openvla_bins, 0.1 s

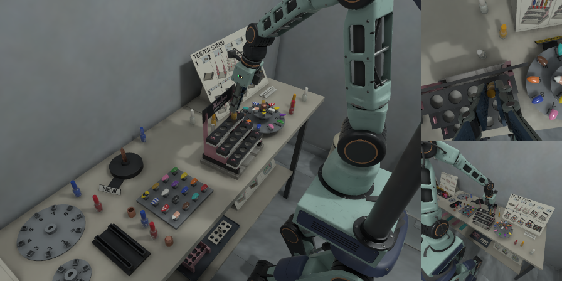R 88 -126 1094, -20 66 73, 54 -54 64, 13. Base. Camera 796, 0 -76 -65

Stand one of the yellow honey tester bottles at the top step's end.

128 128 129 128 128 128 15 128 128 128
